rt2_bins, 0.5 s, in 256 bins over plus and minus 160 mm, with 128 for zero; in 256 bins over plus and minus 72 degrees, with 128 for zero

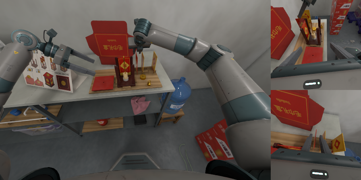R 791 -36 1041, 70 5 -71, 8 -100 0, 32. L 606 238 1041, 22 -73 -64, -96 -29 0, 128. Base. Camera 135 -1 1350, 67 -2 -74, -3 -100 0

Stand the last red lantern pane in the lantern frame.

0 134 128 105 128 128 128 191 128 128 128 128 128 128 0 128 128 128
